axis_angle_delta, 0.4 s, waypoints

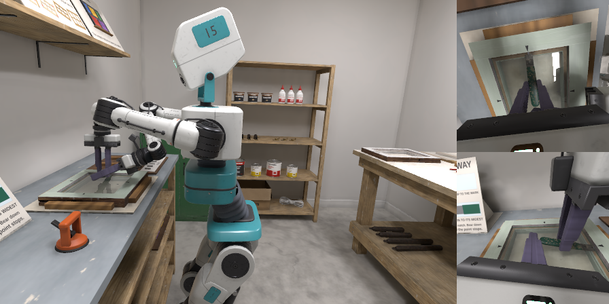R 491 12 74, 90 14 -41, 4 -97 -23, 0. L 493 -65 63, 0 5 -100, -100 -3 0, 22. Base. Camera -1 1031 412, -2 -98 -21, -100 1 4

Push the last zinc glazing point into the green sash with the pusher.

right position: 0.0 -0.3 0.0; rotation: 0.67 -0.23 -0.71 0.7
left position: -0.2 -1.1 -0.1; rotation: -0.96 0.02 -0.27 1.8; gripper: 0.0
base: 0.0 0.0 0.0
